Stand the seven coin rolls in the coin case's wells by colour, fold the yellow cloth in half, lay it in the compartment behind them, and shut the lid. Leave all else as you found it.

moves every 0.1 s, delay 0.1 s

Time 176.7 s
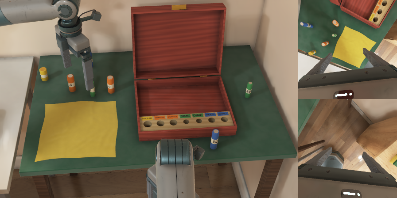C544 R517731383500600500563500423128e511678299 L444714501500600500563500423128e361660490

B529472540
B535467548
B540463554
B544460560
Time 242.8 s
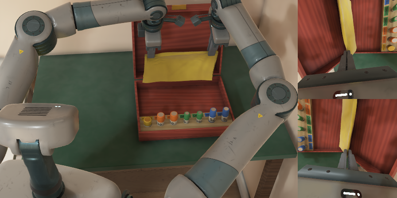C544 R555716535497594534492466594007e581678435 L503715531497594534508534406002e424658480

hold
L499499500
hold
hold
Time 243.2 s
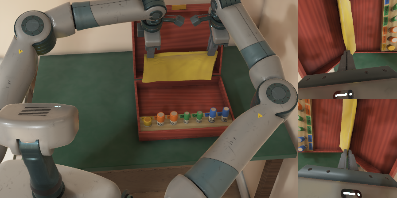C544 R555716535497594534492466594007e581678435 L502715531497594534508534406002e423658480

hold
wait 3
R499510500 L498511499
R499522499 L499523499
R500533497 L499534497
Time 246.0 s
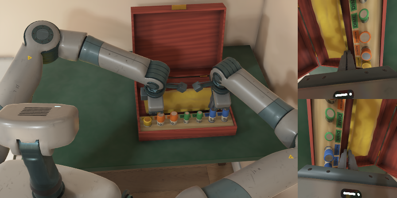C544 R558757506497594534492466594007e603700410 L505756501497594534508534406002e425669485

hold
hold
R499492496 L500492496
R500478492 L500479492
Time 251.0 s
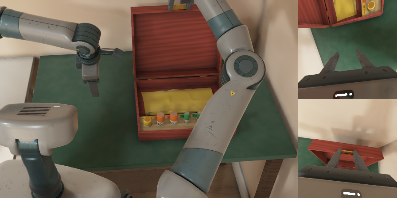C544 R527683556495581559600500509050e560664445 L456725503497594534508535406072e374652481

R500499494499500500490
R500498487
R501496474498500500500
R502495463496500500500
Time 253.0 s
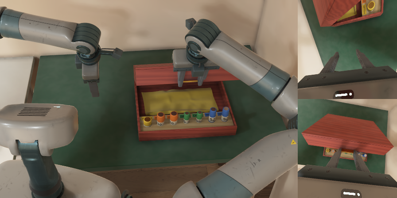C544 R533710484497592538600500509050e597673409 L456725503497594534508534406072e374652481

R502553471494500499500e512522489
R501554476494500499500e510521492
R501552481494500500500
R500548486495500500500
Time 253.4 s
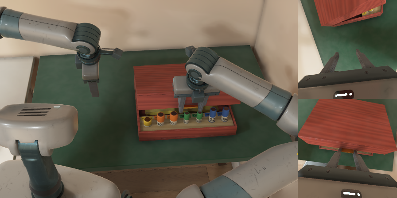C544 R534730474497595532600500509050e603682403 L456725503497594534508535406072e374652481

R500541490496500500500
R500534493496500500500
R499527496
R499522497497500500500
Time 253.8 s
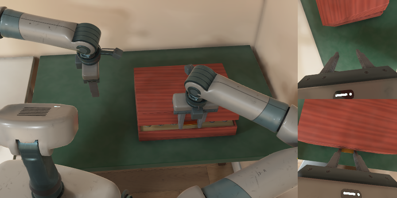C544 R534743471497596528600500509050e604688403 L456725503497594534508535406072e374652481

R499515498
R499511499
R499506499
R499504499499500500500
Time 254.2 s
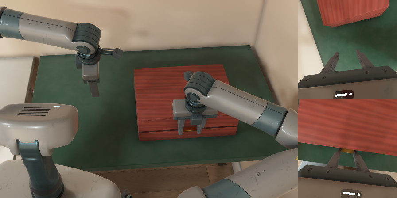C544 R534748471497596527600500509050e605690404 L456725503497594534508535406072e374652481

R499502499
hold
hold
hold
R499499499500500500522
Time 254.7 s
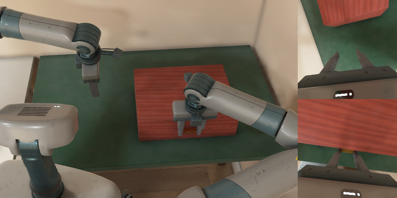C544 R534749471497596526600500509050e605691404 L456725503497594534508535406072e374652481

hold
hold
hold
R499497499
R500487498
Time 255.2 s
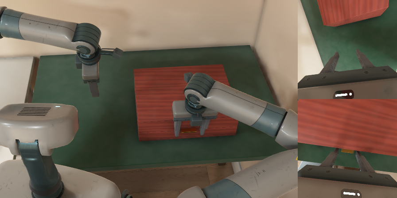C544 R534749471497596526600500509072e605691404 L456725503497594534508535406072e374652481

R500475496
R500460495e497480497
R499450495e495474498
R499446496
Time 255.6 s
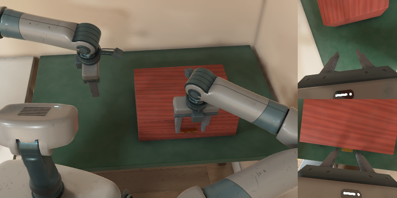C544 R535742470497596526600500509072e605688403 L456725503497594534508535406072e374652481

R499447497
R499456497
R499467498
R499481499
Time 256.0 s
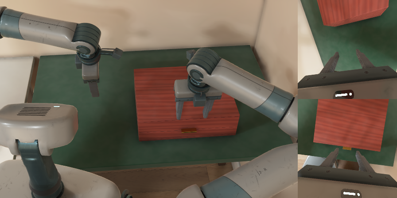C544 R535725469497596526600500509072e603679402 L456725503497594534508535406072e374652481

R499491499
hold
hold
hold
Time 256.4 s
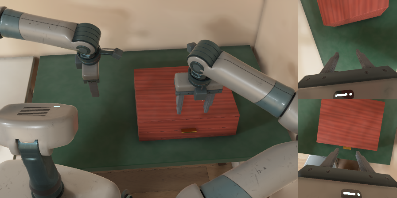C544 R535720469497596526600500509072e602677402 L456725503497594534508535406072e374652481

hold
hold
hold
hold
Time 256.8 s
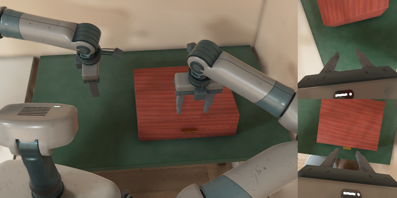C544 R535720469497596526600500509072e602677402 L456725503497594534508535406072e374652481

hold
hold
hold
hold
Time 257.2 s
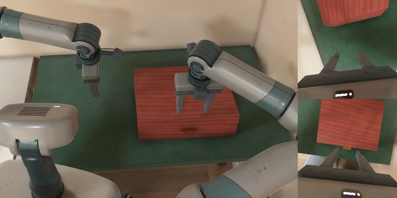C544 R535720469497596526600500509072e602677402 L456725503497594534508535406072e374652481

done
